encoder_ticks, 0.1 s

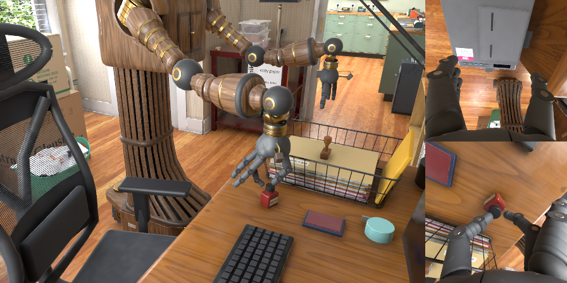R joints 54 22 38 12 -94 132, 679 -479 77, -2 -1 -100, -86 -52 2, 19, tips 0 -15 142, 23 98 133, 0 21 147, -23 99 132. L joints 49 0 57 0 -106 90, 697 237 110, 0 0 -100, 0 -100 0, 126, tips 0 76 145, 23 -74 147, 0 -74 147, -23 -74 147. Torso joints 735. Camera 906 -1274 572, -41 81 -42, 89 45 0
2663,2295,2478,2179,974,3547,19,0,-15,142,23,98,133,0,21,147,-23,99,132,2608,2048,2696,2048,840,3072,126,0,76,145,23,-74,147,0,-74,147,-23,-74,147,735

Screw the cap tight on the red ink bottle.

2670,2291,2451,2172,988,3545,33,0,-30,147,23,101,129,0,20,147,-23,103,129,2612,2047,2686,2046,845,3072,126,0,76,145,23,-74,147,0,-74,147,-23,-74,147,735
